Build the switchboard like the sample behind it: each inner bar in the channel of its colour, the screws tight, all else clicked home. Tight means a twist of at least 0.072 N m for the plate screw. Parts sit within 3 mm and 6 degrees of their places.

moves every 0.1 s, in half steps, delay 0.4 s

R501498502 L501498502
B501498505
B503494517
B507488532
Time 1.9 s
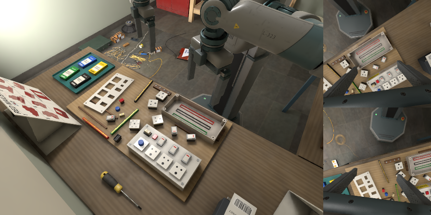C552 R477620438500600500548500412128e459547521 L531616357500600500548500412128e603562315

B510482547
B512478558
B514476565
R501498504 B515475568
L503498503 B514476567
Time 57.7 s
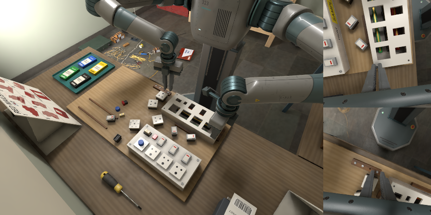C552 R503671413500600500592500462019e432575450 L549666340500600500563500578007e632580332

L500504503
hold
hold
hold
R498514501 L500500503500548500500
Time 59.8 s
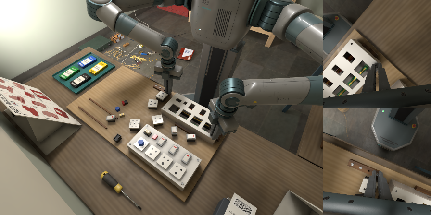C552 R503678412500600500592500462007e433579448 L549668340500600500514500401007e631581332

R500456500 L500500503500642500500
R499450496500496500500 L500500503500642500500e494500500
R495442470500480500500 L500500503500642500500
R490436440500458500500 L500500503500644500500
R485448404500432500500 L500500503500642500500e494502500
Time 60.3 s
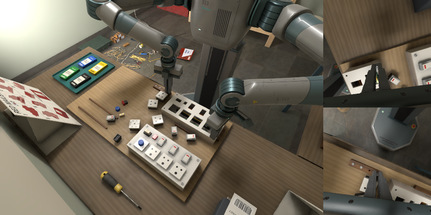C552 R503675412500600500592500462007e433577449 L549668340500600500420500439007e631581332

R480464380500414500500 L500500503500640500500
R479484372500410500500 L500500503500640500500
R479496378498414501500e536518450 L500500503500640500500e497502500
R484510408497434500500 L500500503500608500500
R488522441497456500500 L500500503500564500500
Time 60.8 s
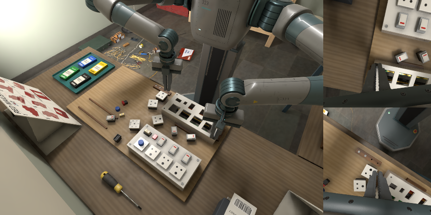C552 R501664404500600500598500482007e434570448 L549668340500600500408500539007e631582332

R495524473
R496514490498490501500
R499504498
hold
hold
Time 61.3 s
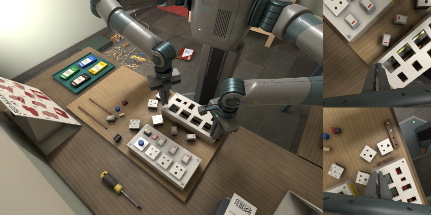C552 R498663381500600501593499536007e441574439 L549668340500600500470500595007e631581332

R500500503
R500502503497500500500
R500504503
R500504503
R500504503
R500504503
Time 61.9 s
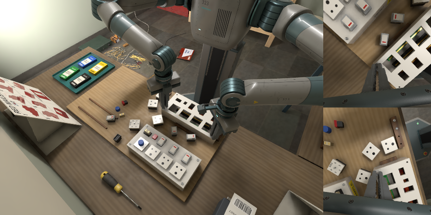C552 R497665379500600501592500540007e441575438 L549668340500600500474500597007e631582332

R500506503
R500506503
R500508503
R500508503
hold
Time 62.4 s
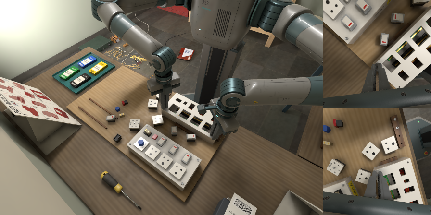C552 R497667379500600500592500540007e441576439 L549668340500600500474500597007e631582332

hold
R498502501500548500500
R498502501500594500500e505496496
R498502501500630500500
R498502501500640500500
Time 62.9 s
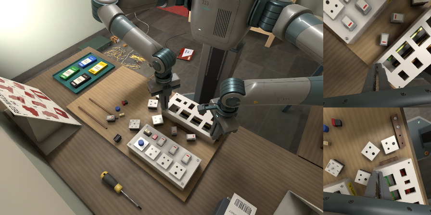C552 R497668379500600500592500540007e441577438 L549668340500600500474500597007e631582332

R498502501500644500500e506492495
R498502501499644498500
R500502503499646498500
R498502504500646500500e504486499
R498502504500646500500
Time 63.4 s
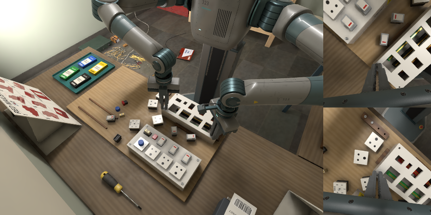C552 R497668379500600500598500478007e442576438 L549668340500600500474500597007e631582332

R498502504500644500500
R498502504500644500500
R498502504500644500500e506486498
R498502504500646500500
R500502503498646501500
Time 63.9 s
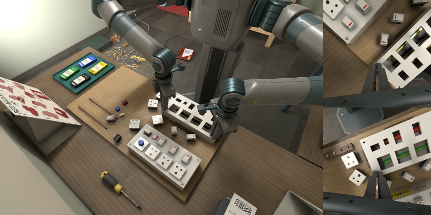C552 R497668379500600500529500404007e443573438 L549668340500600500474500597007e631582332

R500502503498646501500
R500502503500644500500e509484495
R500502503500644500500
R500502503500644500500
R500502503500646500500
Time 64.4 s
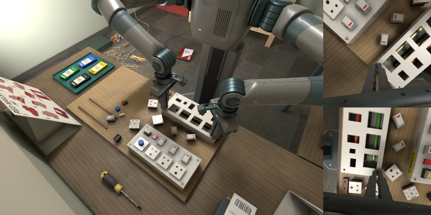C552 R497668379500600500430500428007e444569437 L549668340500600500474500597007e631582332

R500502503500646500500e513480494
R500502503498646501500
R500502503498644501500
R500502503500644500500
R500502503499644498500e519474494
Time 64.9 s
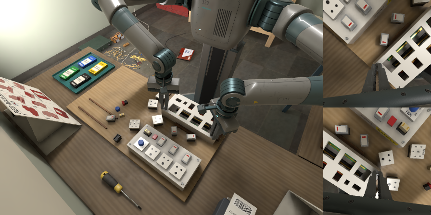C552 R497668379500600500403500525007e446565437 L549668340500600500474500596007e631581332

R500502503499642498500
R500502503500608500500
R500502503500562500500
hold
hold
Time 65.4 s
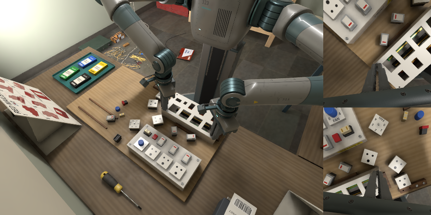C552 R498668379500600500475500597007e449560436 L549668340500600500474500596007e631581332

hold
hold
R500502503500500500510 L500500503500498500510
R500502503500500500509 L500500503500498500508
hold
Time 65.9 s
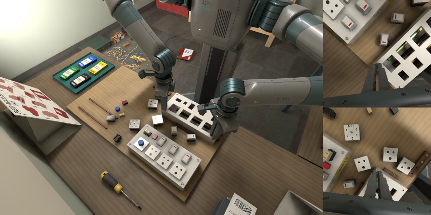C552 R498668379500600500522500598007e451556435 L549668340500600500474500596007e631582332

hold
R500496503500482500500 L500496503500482500500
R500496503500440500500 L500496503500440500500
R500498503500398500500 L500498503500396500500e492498499
R500500503500372500500 L500498503500370500500
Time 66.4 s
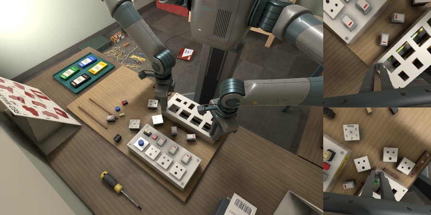C552 R497669379500600500522500597016e451557435 L549669340500600500473500596015e631582332

R500500503500362500500 L500498503500360500500
R500498503498360501500e484530503 L500498503500358500500e494500500
R500498503498358501500 L500498503500356500500
R500498503500358500500 L500498503500356500500
R500500503500358500500e489526502 L500498503500356500500e494500500
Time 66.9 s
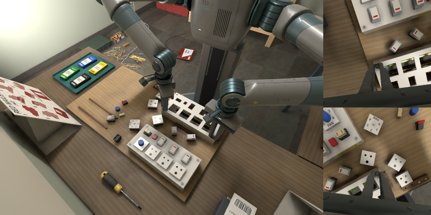C552 R498669379500600501465499594016e449560435 L549669340500600500424500565015e631581332

R500500503500358500500 L500498503500358500500
R500498503500358500500 L500498503500358500500
R500498503500358500500 L500498503502356499500e489500499
R500500503500358500500 L500498503502356499500
R500498503500358500500e494522500 L500498503500356500500
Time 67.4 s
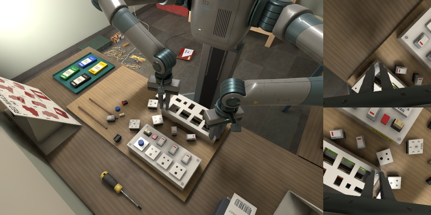C552 R498669379500600500401500516016e446565436 L549669340499600500406499465015e632582332

R500498503500358500500 L500498503499356498500
R500498503500358500500 L500498503500356500500e494496500
R500500503500358500500e496516501 L500498503500358500500
R500500503500358500500 L500498503500358500500
R500498503500358500500 L500498503500358500500
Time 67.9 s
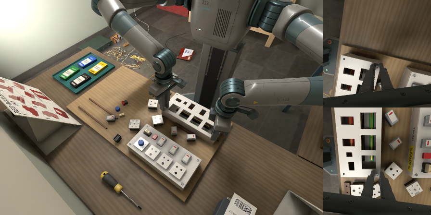C552 R497669379500600500437499423016e444570437 L549669340500600500484500401015e631581332

R500498503500360500500 L500498503500356500500
R500498503500360500500e497516500 L500498503500356500500e493500498
R500500503500358500500 L500498503500356500500
R500498503498358501500 L500498503500356500500
R500498503498358501500 L500498503500356500500e494500500
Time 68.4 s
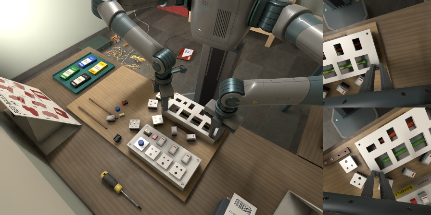C552 R498669379500600500536500407016e442573438 L549669340500600500578500437015e631581332

R500498503500358503500e499512498 L500498503500356500500
R500500503501368502500 L500496503500368500500
R500498503500410500500 L500496503500408500500
R500498503500454500484 L500498503500452500484
hold
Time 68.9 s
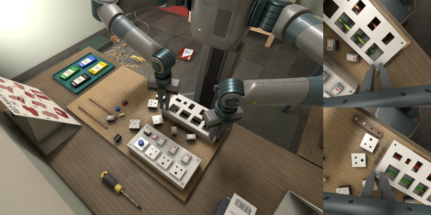C552 R497669379500600499599500484016e441576438 L549669340500600500593500538015e631581332

hold
R500498503
R500498503500510500500 L500498503500512500500
R500498503500552500500 L500498503500552500500
R500498503500596500500e506494495 L500498503500596500500
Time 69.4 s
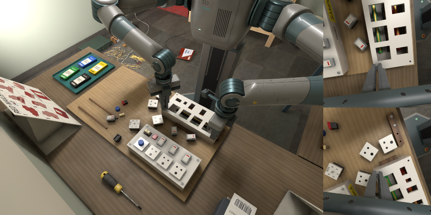C552 R497669379500600500594500533007e441578438 L549669340500600500562500578007e631581332

R500498503500626500500 L500498503500628500500
R500498503500638500500e506486498 L500498503500640500500e496500498
R500498503500642500500 L500498503500642500500
R500498503500644500500 L500498503500642500500
R500498503500644500500 L500498503500642500500e494500500
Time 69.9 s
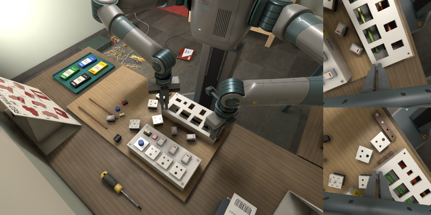C552 R497669379500600500600500500007e441577438 L549669340500600500585500553007e631581332

R500498503499644498500e504486499 L500498503500644500500
R500498503499644498500 L500498503500644500500
R500498503500642500500 L500498503500644500500
R500498503500642500500 L500498503500644500500e494502500
R500498503500644500500 L500498503500644500500
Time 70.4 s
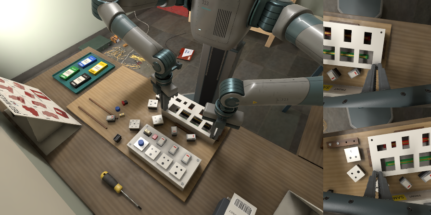C552 R497669379500600500549500413007e442574438 L549669340500600500588500453007e631581332

R500498503500644500500e507484496 L500498503500644500500
R500498503500644500500 L500498503500644500500
R500498503498644501500 L500498503500642500500
R500498503498644501500 L500498503500642500500e494500500
R500498503500644500500 L500498503500644500500
